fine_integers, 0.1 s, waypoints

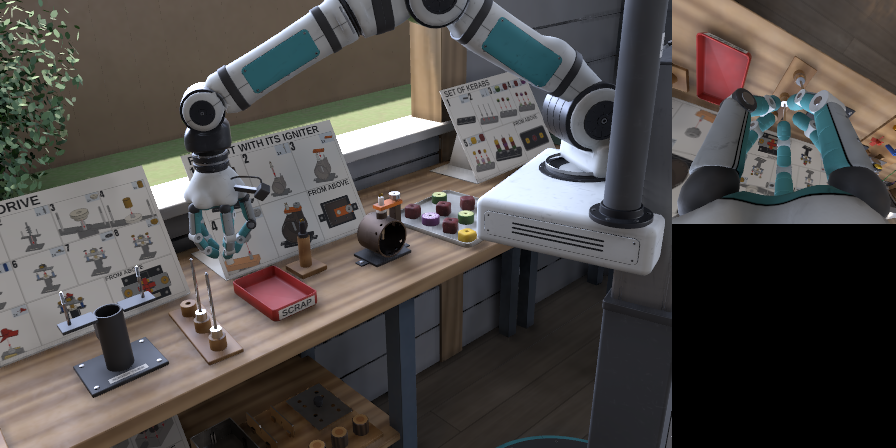R 528 471 200, 2 0 -100, 69 73 1, 24, tips 0 -20 146, 19 -6 147, 12 16 146, -12 16 146, -19 -6 146. Base. Camera -269 1125 665, 58 -71 -40, -79 -61 -7
52761,47065,19996,11527,29011,50,2360,0,-2012,14627,1924,-637,14680,1158,1580,14625,-1161,1590,14622,-1883,-612,14611,0,0,0

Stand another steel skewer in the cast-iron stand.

53524,50703,18695,11518,29192,88,2385,0,-1998,14623,1876,-605,14610,1162,1595,14617,-1166,1610,14612,-1893,-588,14629,27,-96,0
